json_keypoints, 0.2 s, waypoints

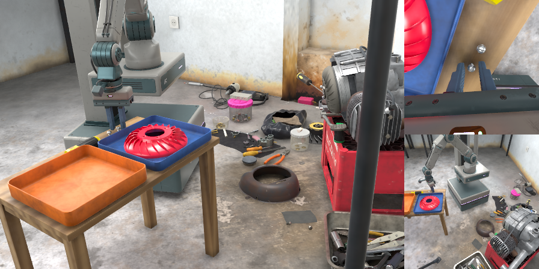R 160 -488 443, 0 1 -100, -99 -11 0, 23. Base. Camera 746 -1589 952, -25 87 -42, 97 25 -6
{"arm": {"points": [160.2, -489.3, 562.8, 181.9, -485.8, 442.8, 138.8, -490.5, 442.7]}, "base": [0.0, 0.0, 0.000]}

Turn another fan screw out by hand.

{"arm": {"points": [160.2, -489.3, 571.4, 181.9, -485.8, 451.5, 138.8, -490.5, 451.4]}}
